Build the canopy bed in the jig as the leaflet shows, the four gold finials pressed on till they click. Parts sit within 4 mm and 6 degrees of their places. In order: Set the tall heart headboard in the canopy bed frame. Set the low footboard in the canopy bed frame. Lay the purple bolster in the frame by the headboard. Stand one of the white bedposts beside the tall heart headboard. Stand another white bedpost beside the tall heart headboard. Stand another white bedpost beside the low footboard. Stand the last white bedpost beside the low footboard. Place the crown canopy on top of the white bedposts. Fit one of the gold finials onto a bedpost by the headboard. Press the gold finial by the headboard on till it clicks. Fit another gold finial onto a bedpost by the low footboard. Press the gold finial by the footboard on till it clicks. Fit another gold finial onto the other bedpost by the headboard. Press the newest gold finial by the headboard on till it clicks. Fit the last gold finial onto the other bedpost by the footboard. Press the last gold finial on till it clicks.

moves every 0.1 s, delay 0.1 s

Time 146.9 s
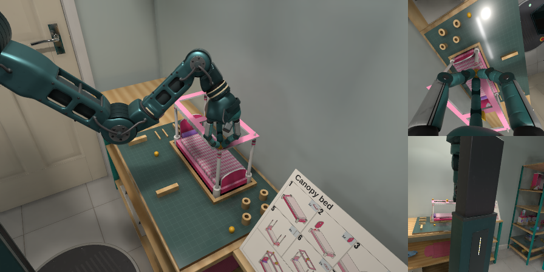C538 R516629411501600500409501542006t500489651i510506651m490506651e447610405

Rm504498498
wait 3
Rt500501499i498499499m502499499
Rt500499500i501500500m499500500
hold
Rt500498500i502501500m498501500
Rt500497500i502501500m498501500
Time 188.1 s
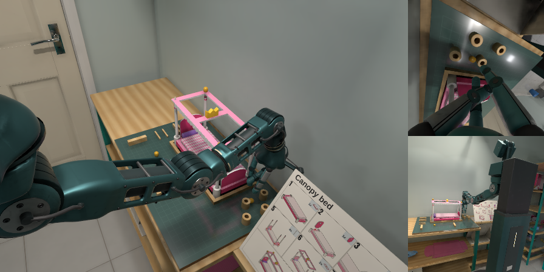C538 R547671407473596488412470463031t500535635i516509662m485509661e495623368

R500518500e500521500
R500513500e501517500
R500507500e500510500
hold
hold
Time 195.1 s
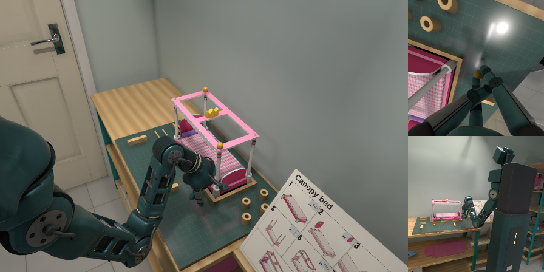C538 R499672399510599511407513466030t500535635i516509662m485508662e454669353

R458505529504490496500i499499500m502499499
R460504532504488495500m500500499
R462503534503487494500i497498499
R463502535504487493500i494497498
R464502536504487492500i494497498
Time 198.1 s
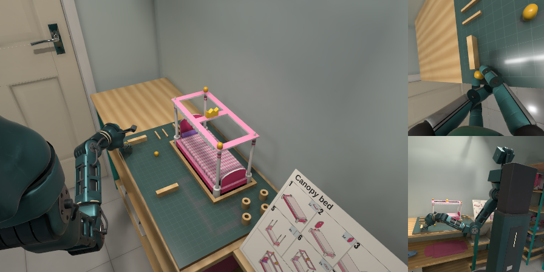C538 R425681471517574565480567429031t500535635i515509662m484509662e426669359

Ri496498499
Ri495497498m502498499
Ri495497498m503498499
Ri497498498
Ri500500499
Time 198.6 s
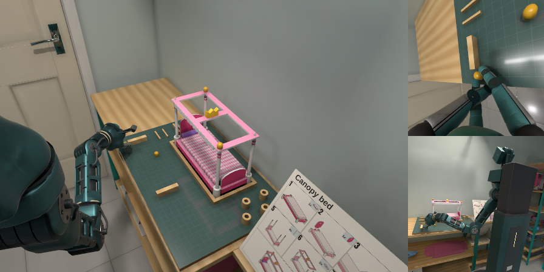C538 R425681471517574565480567429030t500535635i513508661m483510661e426669359

R501503501i501501500
R501508503
R501509504m504497499
R501506504i498499500m504497499
R501503504
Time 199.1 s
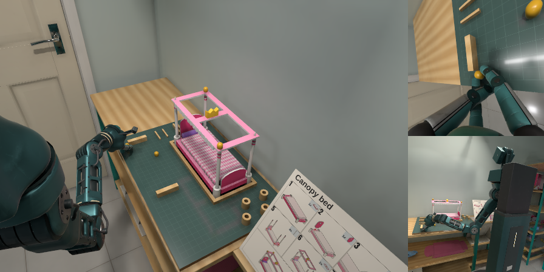C538 R426684472517574565480567428031t500535635i516509662m485508661e426668360

R501501504m503498500
R502501504m502499500
R502501505m501499500
R502501506m501499500
R502501506i498499499m501499500
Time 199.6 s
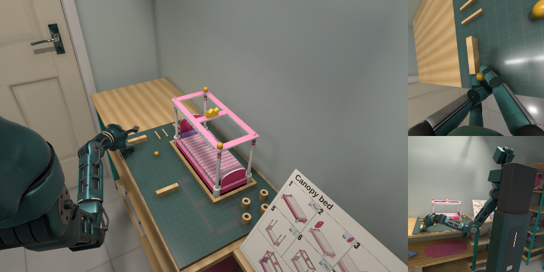C538 R426684475517574565480567429029t500535635i515509662m485508662e426667362

R501501504
R500500501m499500500
R500493500i501501500m499500500
R500485500m497501500
R500478501498502501500m499501500
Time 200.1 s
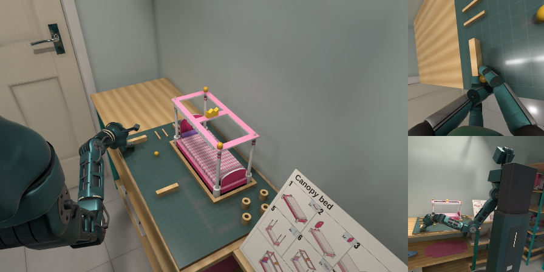C538 R427682476517574565480567429027t500535635i514508661m487507661e426667363

R500476500496506501500m497502500
R499482500494509503500i501500501m500500499
R499492500492512504500m495503501
R499497500491513505500
R499498500492514505500t500500501
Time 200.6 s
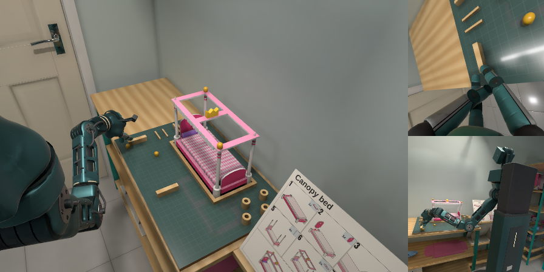C538 R426674476522581554466558426026t500535635i516509662m491505660e423662370

R500498500492514506500
R500497500492514506500
R500497500493514507500
R499498500493513507500
R500498500493513507500
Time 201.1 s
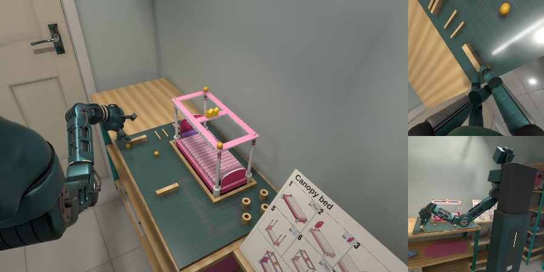C538 R426673475523591533438540432026t500535636i516509662m491505660e418649383

R500498500494514508500
R501498500495514508500
R501498500495514508500
R500498499495513509500
R500498499496513509500
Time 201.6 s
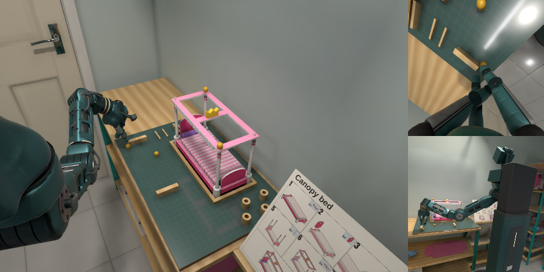C538 R426673474515597519417523448026t500535636i516509662m491505660e417638392

R501498500496513509500
R501498500497513509500
R501498499498512508500
R500499499498510507500
R500499500498508506500
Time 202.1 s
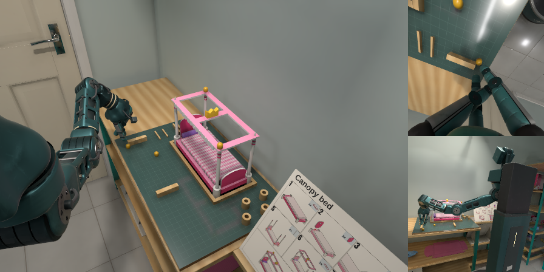C538 R426672474503599512405506468026t500535636i516509662m491505660e420629398

R501498500499506505500
R501499499500504503500
hold
hold
hold
Rt500490508i506504500m488507502
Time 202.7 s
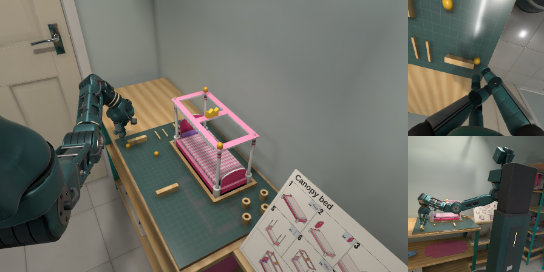C538 R426672474499599511403502474026t500535636i516509662m491505660e421627399

Rt500460523i524514501m472516503
Rt500428526i538522498m455526499
Rt500404513i546527493m449530494
Rt500422498i539523489m456526488
Rt500453492i526515491
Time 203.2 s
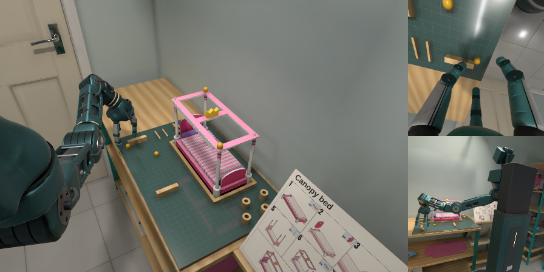C538 R426672474499599511403502474097t500452663i554531660m448530661e421627399

Rt500476492
hold
R500500500t500496497i500500499m500500499
R500505500499500500500t500506499i494497500m506497500
R500512500t500512500i490494500m511494500
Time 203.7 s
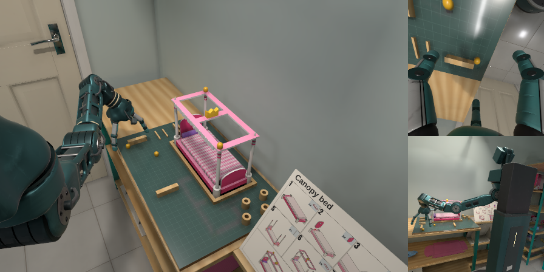C538 R426673474499599510403502474146t500419653i571541653m430540653e421626399

R500515500499500500500t500513500i491495500m510494500
R500515500498500499500t500509500i491495500m510494500
R499511500t500506500i491495500m510494500
R499509500t500504500i491495500m510494500
R500506499t500504500i491495500m510494500
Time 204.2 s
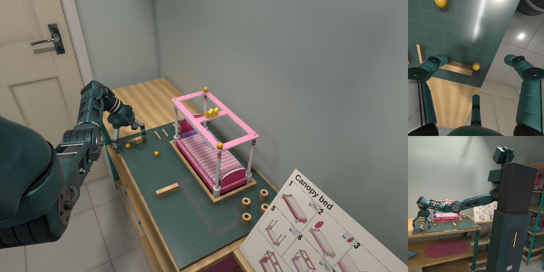C538 R426679474500600508403502474115t500433653i557533653m445532653e420625400

Rt500506500i491495500m510494500
Rt500508500i491495500m510494500
Rt500509500i491495500m510494500
Rt500509500i491495500m510494500
Rt500508500i490494500m510494500
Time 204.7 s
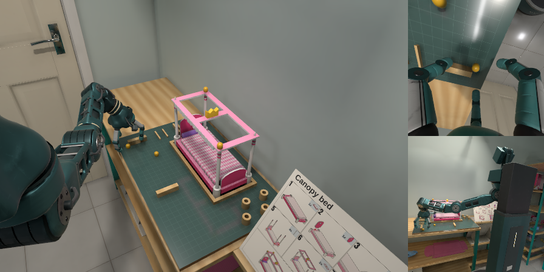C538 R426680474500600508403502474087t500443653i545526653m459524653e420626399

Rt500508500i490494500m511494500
Rt500510500i489494500m511494500
Rt500512500i489493500m511494500
Rt500512500i488493500m505497500
Rt500513500i494497500m505497500
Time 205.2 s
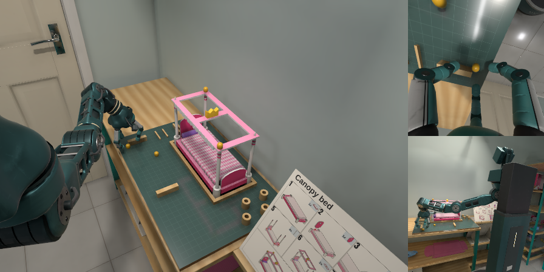C538 R426680474500600508403502474051t500460653i528516653m475514653e420626399

Rt500513500i494497500
Rt500503499i496497498m504498499
Rt500509497i485492494m513492495
Rt500504500i499499500m501500500
R501505500499500500500t500507499i495497498m505497498
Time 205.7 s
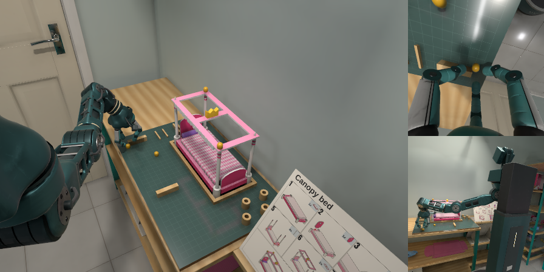C538 R426680474500600508403502474026t500474651i516509650m484509650e420626399

R501513500t500511496i490494495m510494495
R501516500t500499500i502501501m498501501
R501514500t500497502i507504503m493504503
R501509500t500494503m490506504
R500503500
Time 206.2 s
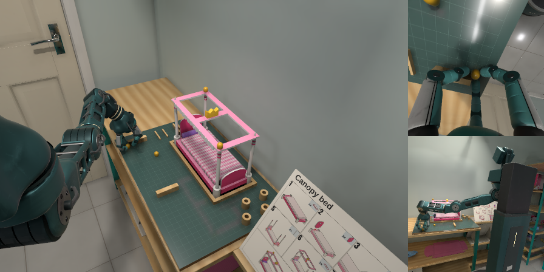C538 R426687474500600507403502474031t500475652i520512652m480511652e421625400

hold
hold
Rt500503500i497498500m503498500
Rt500509500i492495500m508496500
Rt500512500i490494500m510494500
Rt500506497i491495496m508495496
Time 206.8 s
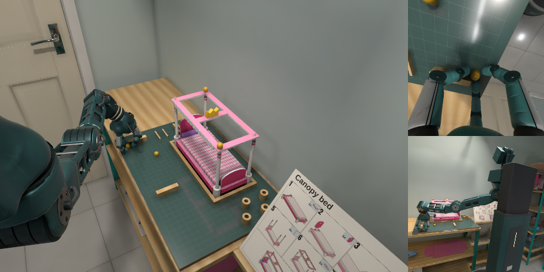C538 R426687474500600507403502474024t500480652i518510653m482510653e421625400

Rt500514493i481489489m519489489
Rt500514492i481489488m519489488
Rt500518492i479488487m520488488
Rt500522489i475486483m524486484
R500498500t500522488i475485482m525485482
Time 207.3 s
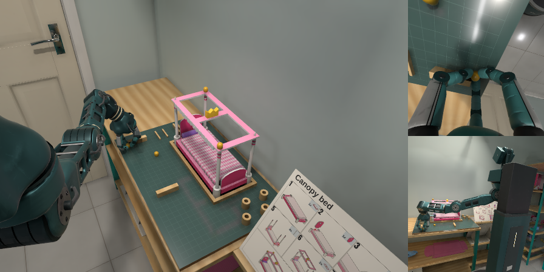C538 R426687474500600507403502474011t500485651i511506651m489507650e421625400

R500490500i476485483m524485483
R500481500t500520488i477486484m522486484
R500470500t500519489i479487485m521487485
R501462500t500518490i480487486m520487487
R506456500500499500500i480487486m519488487
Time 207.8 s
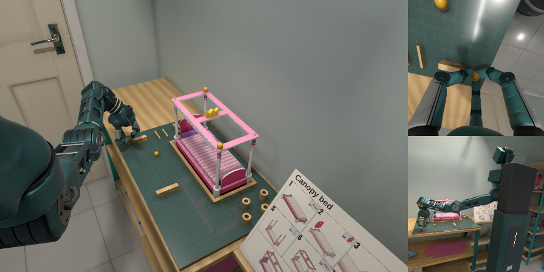C538 R426674474500600508403502474011t500485651i511506651m489506651e421624400

R512453501499498500500t500518491i481488487m519488488
R521455502499496500500t500517491i481488488m519488488
R529460503500494500500i482488488m518488488
R535465503500493500500i482488488m518488488
R538467504500492500500i483488488m517488488
